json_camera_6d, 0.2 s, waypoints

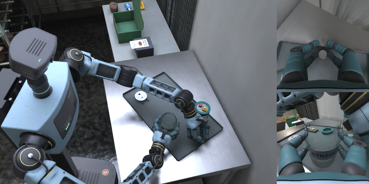R 140 148 1202, 36 -65 67, 92 37 -14, 72, tips 19 -44 131, 19 44 131, -19 44 131, -19 -44 131. L 299 219 1195, 43 85 31, -74 53 -42, 18, tips 19 17 131, 19 -17 131, -19 -19 132, -19 19 132. Base. Camera 1118, -1 -63 -78
{"right": {"position": [0.140, 0.148, 1.202], "rotation": [0.158, -0.665, -0.730, 0.919, 0.369, -0.137], "gripper": 0.072, "thumb": [0.019, -0.044, 0.131], "index": [0.019, 0.044, 0.131], "middle": [-0.019, 0.044, 0.131], "ring": [-0.019, -0.044, 0.131]}, "left": {"position": [0.299, 0.219, 1.195], "rotation": [0.516, 0.044, -0.855, -0.738, 0.529, -0.418], "gripper": 0.018, "thumb": [0.019, 0.017, 0.131], "index": [0.019, -0.017, 0.131], "middle": [-0.019, -0.019, 0.132], "ring": [-0.019, 0.019, 0.132]}, "base": [0.000, 0.000, 0.000]}

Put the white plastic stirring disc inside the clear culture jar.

{"right": {"position": [0.140, 0.148, 1.201], "rotation": [0.331, -0.510, -0.794, 0.878, 0.474, 0.062], "gripper": 0.057, "thumb": [0.019, -0.032, 0.131], "index": [0.019, 0.025, 0.130], "middle": [-0.019, 0.024, 0.130], "ring": [-0.019, -0.025, 0.130]}, "left": {"position": [0.276, 0.184, 1.155], "rotation": [0.567, 0.115, -0.816, -0.724, 0.543, -0.426], "gripper": 0.018, "thumb": [0.019, 0.017, 0.131], "index": [0.019, -0.017, 0.132], "middle": [-0.019, -0.013, 0.130], "ring": [-0.019, 0.014, 0.130]}, "base": [0.000, 0.000, 0.000]}
